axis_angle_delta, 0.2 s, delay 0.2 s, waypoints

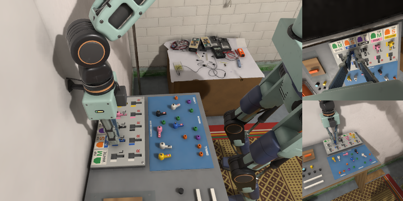R 576 294 42, 0 -1 -100, 16 -99 1, 14. Base. Camera 416 611 514, 11 -69 -72, -99 -13 -4

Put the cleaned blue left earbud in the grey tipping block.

position: 0.0 0.0 -0.3; rotation: -0.31 -0.15 0.94 0.7; gripper: 1.0
base: 0.1 0.1 0.0
